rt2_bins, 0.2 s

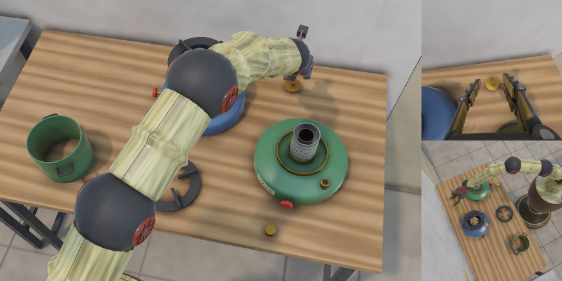R 906 -159 119, 57 4 -82, 7 -100 -1, 56. Camera 54 -287 1151, 45 22 -86, 37 -93 -5

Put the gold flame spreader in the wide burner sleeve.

0 135 129 110 127 131 136 146
